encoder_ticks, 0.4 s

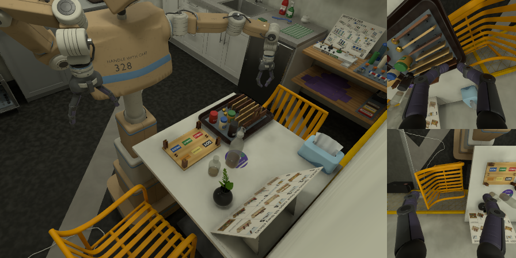R joints 157 29 -132 107 -73 52 65, 337 -277 1406, 0 0 -100, 0 100 0, 126, tips 0 -74 146, 0 74 147. L joints 91 69 -107 34 -74 23 -55, 341 683 1133, 19 -8 -98, 39 92 0, 15, tips 0 19 146, 0 -13 146. Torso joints 747. Base. Camera 971 -417 1947, -51 47 -72, 62 78 6
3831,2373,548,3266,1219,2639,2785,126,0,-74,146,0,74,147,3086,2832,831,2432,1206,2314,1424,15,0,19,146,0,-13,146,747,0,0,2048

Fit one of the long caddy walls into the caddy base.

3832,2374,548,3266,1219,2639,2785,126,0,-74,146,0,74,147,3120,2790,773,2463,1177,2318,1291,11,0,15,146,0,-14,146,747,0,0,2048
